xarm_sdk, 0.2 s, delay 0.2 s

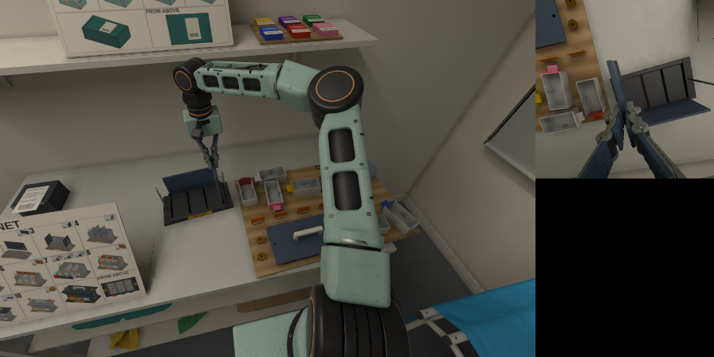R 578 180 221, -2 0 -100, -11 99 1, 5. Base. Head -12 47. Camera -2 118 740, 66 -14 -73, -21 -98 0
arm.set_servo_cartesian([577.8, 180.1, 221.1, 179.6, -1.1, -173.6])
arm.set_gripper_position(29)
base.move(0.0, 0.0, 0.0)
head.move(-12.1, 47.2)

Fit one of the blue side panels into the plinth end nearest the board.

arm.set_servo_cartesian([615.8, 179.6, 144.6, 179.8, -0.6, -173.6])
arm.set_gripper_position(0)
base.move(0.1, -0.1, 0.0)
